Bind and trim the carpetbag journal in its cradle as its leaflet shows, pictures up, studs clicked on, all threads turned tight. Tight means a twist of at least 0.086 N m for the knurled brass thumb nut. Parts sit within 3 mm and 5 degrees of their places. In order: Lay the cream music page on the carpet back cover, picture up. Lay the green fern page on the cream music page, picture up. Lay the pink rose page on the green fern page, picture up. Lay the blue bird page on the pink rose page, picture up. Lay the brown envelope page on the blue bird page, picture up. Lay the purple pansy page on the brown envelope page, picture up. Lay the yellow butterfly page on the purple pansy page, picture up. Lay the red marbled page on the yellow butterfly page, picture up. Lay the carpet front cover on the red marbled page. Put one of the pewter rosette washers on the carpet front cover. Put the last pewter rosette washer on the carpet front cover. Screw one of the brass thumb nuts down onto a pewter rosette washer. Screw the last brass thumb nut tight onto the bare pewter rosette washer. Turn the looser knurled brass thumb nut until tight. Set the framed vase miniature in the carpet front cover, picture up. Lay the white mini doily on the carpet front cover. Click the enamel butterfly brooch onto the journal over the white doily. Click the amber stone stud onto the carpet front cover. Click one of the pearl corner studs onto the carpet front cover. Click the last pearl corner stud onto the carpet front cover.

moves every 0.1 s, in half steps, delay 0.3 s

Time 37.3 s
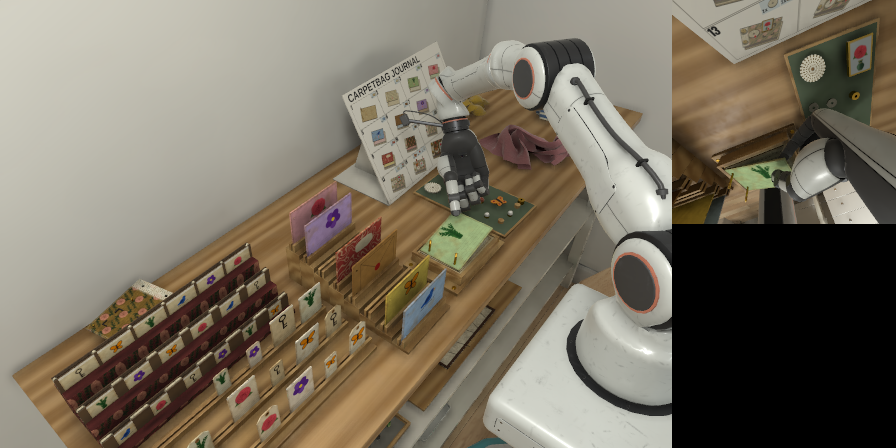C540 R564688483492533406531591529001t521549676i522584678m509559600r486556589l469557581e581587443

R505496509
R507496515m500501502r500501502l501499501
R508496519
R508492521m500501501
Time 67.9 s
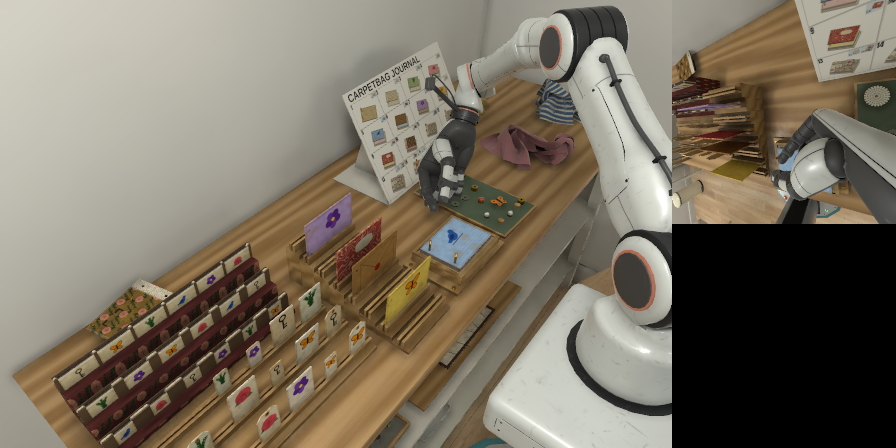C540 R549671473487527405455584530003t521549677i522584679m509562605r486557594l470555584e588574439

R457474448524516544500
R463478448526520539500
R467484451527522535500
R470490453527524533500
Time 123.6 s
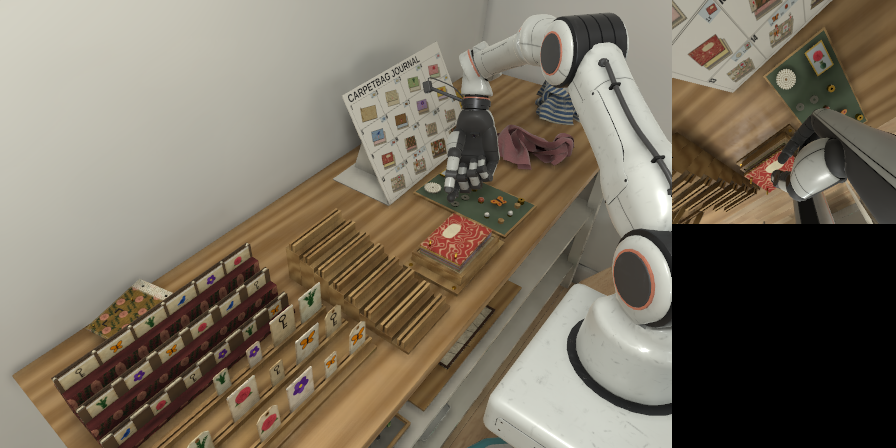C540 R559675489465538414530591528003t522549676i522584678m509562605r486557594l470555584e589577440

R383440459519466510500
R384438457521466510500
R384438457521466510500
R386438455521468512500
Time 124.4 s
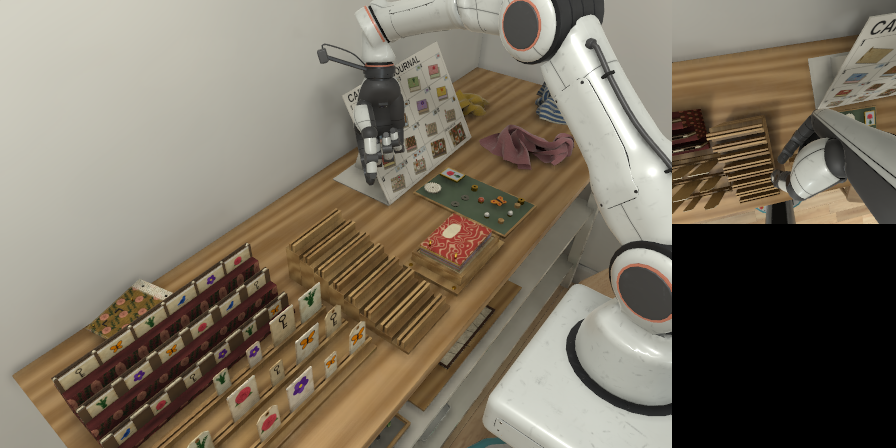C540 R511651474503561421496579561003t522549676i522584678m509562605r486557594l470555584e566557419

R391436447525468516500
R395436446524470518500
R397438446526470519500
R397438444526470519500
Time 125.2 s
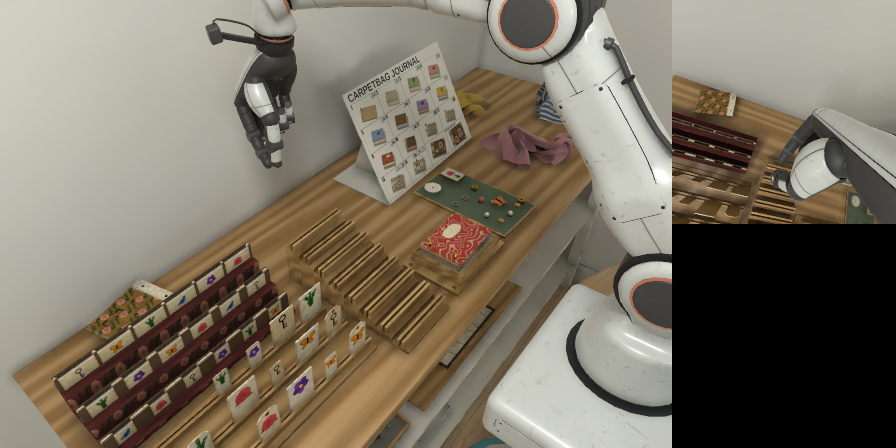C540 R463625452518588457446546571003t522549676i522584678m509562605r486557594l470555584e555546396

R403440442528470523500
R413446445526472523500
R424452453522476520500
R441462464519480516500
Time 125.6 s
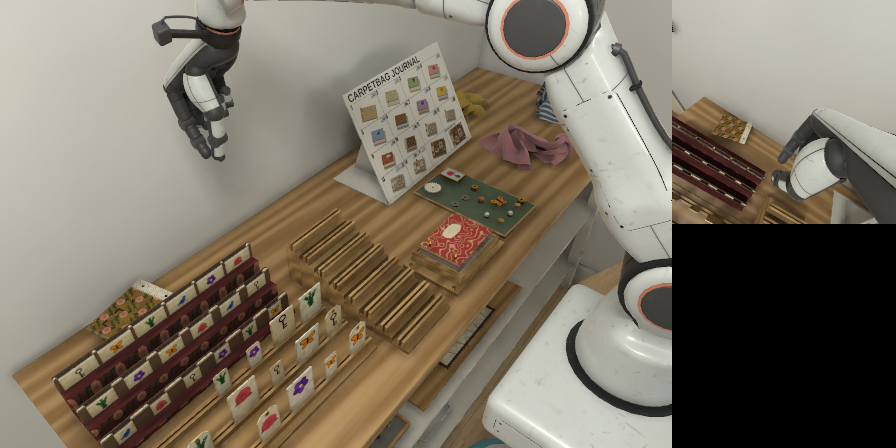C540 R440613441512597481425522562003t522549676i522584678m509562605r486557594l470555584e552544387

R462474476513488511500
R481486488505494509500
hold
hold
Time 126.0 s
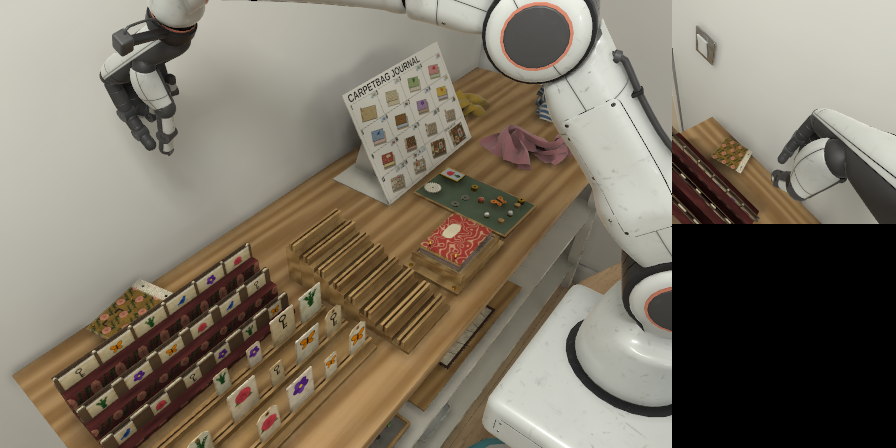C540 R424603432503600499413503550003t522549676i522584678m509562605r486557594l470555584e549544381

hold
hold
hold
hold
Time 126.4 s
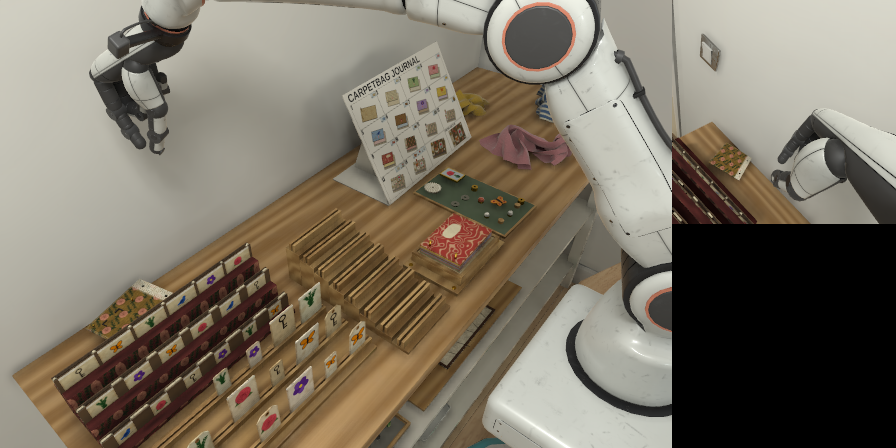C540 R422602431500600500412500548003t522549676i522584678m509562605r486557594l470555584e549543380

R506498503
R508498505
hold
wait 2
Rt499499501i500502501
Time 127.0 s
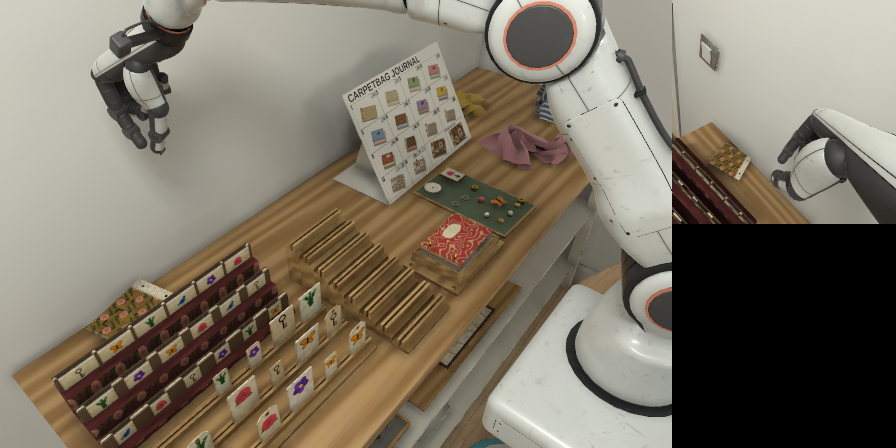C540 R422603431500600500413500549003t522549676i522584678m509562605r486557594l470555584e549543380

Rt499489503i500515503m499502508
Rt499467504i500532504m498513541
Rt500449500i507545501m498549565
Rt501454497i506541497m499577558
Rt501467495i505527496m502572529
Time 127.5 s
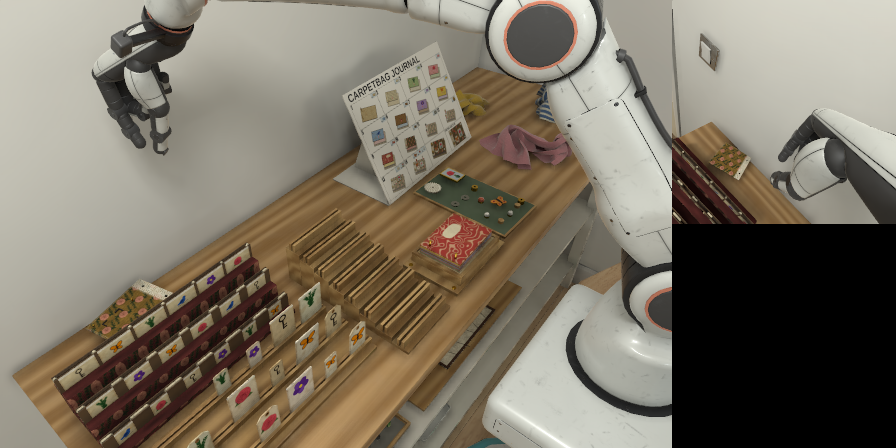C540 R422603431500600500413500549015t521542679i522594681m509562611r486557594l470555584e549543380

Ri506517496m502536504
Rm502514499
hold
hold
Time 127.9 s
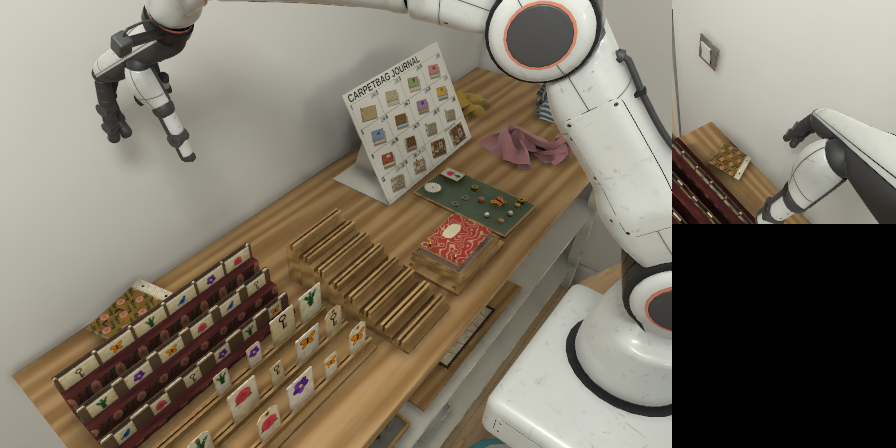C540 R422603431500600500413500549133t522488676i529643679m508642679r486557594l470555584e549543380

B499503500
B497513501
R502498498 B495528502
B492541502
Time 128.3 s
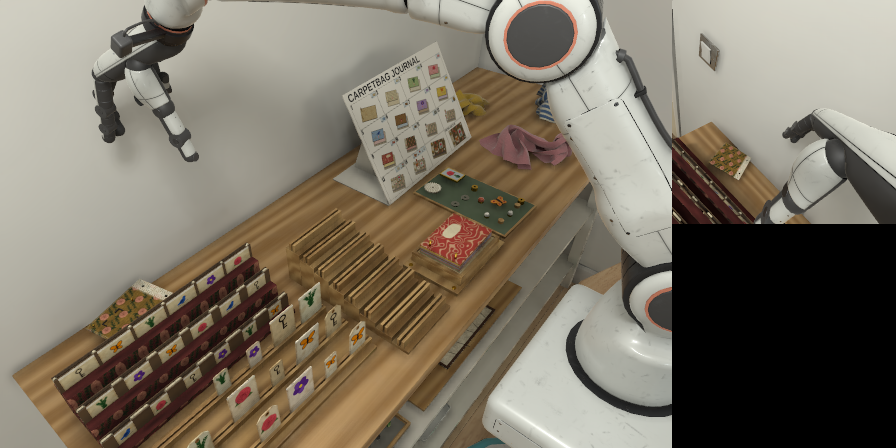C540 R422603431500600500413500549136t522484675i533646678m509649678r486557594l470555584e549543380

B490549502
B490549503
B492542503
B494529502
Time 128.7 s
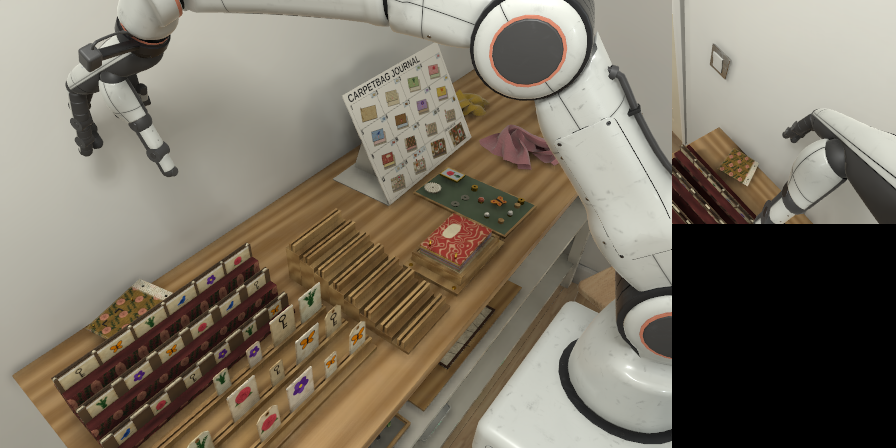C540 R415603419500600499412500548136t522484675i533646678m509649678r486557594l470555584e544543371

B497514501
hold
hold
hold
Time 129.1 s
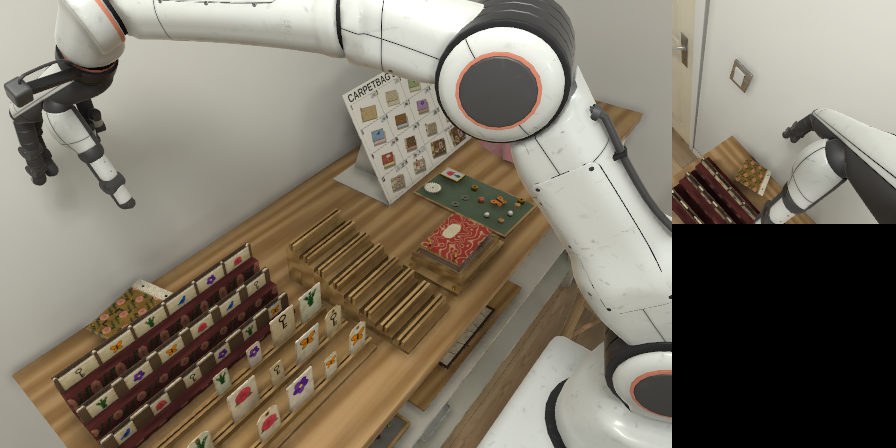C540 R405603403501600500412500547136t522484675i533646678m509649678r486557594l470555584e534543354

hold
hold
hold
hold
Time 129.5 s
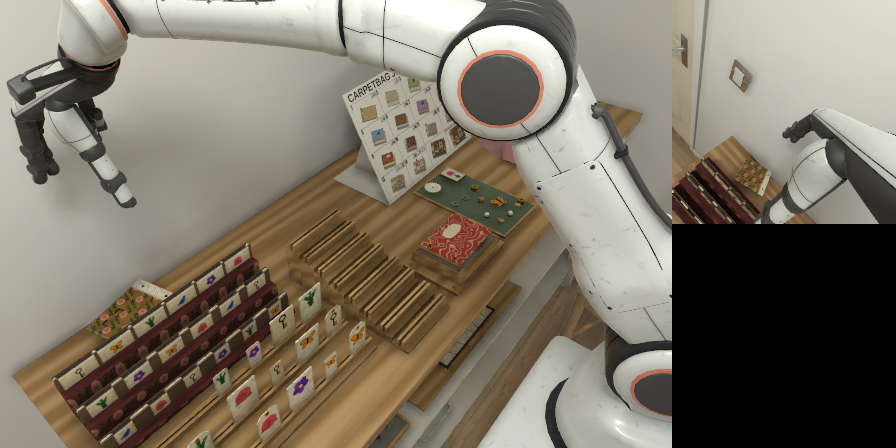C540 R406603403500600500412500547136t522484675i533646678m509649678r486557594l470555584e534543354

hold
R504500500
R504506500e498508500
R504514500e498518500
R502522500e498528500
R502530500e498536500
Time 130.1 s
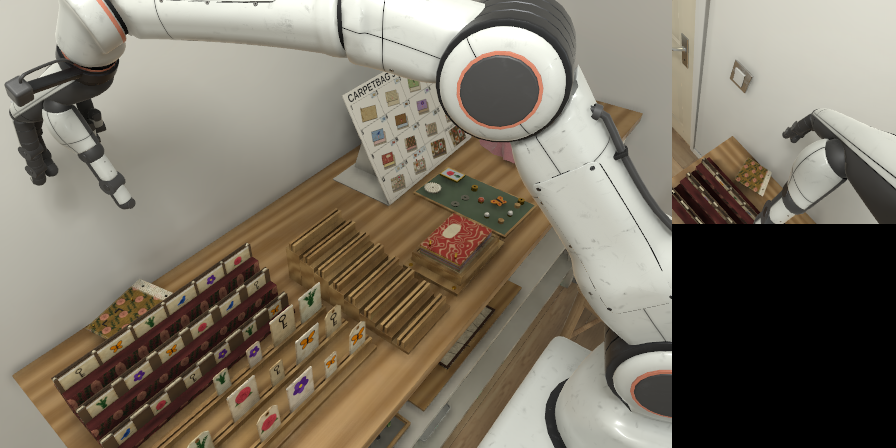C540 R406603403500600500412500547136t522484675i533646678m509649678r486557594l470555584e533543353

R504540498e500540500
R504548498e500542500
R504548500e500542500
R504542500e500542500
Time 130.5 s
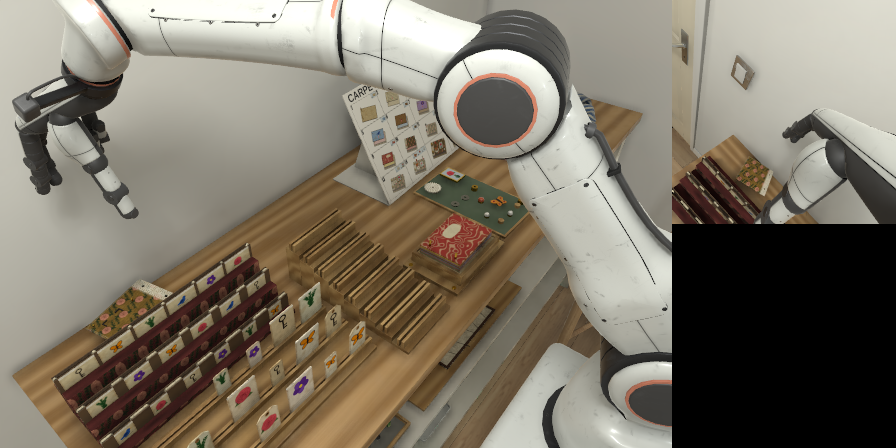C540 R405608403500600500412500547136t522484675i533646678m509649678r486557594l470555584e533549354

R504538500e500542500
R504538500e498544500
R502540500e498544502
R502538500e498542502
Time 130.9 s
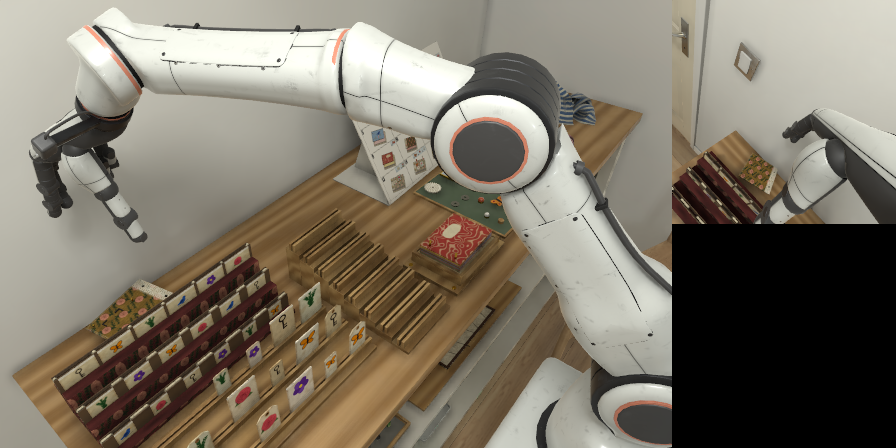C540 R406619403500600500412500547136t522484675i533646678m509649678r486557594l470555584e534558353

R504538500e498542500
R504536500e500542500
R504538500e498542500
R502538500e498542500
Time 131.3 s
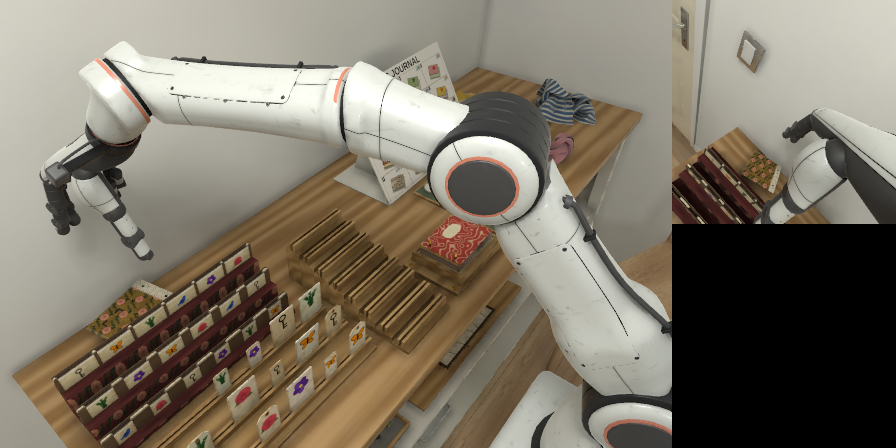C540 R406628403500600500412500547136t522484675i533646678m509649678r486557594l470555584e533567353

R502540500e498542500
R504536500e500540500
R504538500e500540500
R504536500e498542500
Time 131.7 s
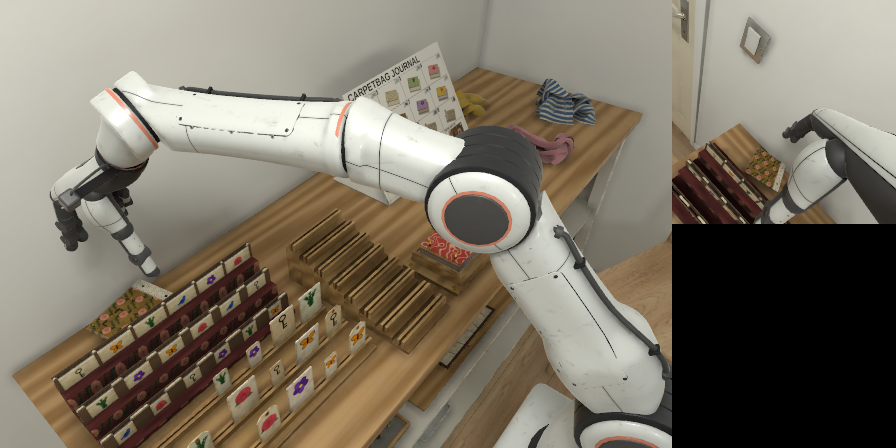C540 R406637403500600500412500547136t522484675i533646678m509649678r486557594l470555584e533576353

R502540500e498544500
R502538500e498542500
R504538500e498540500
R504536500e500540500
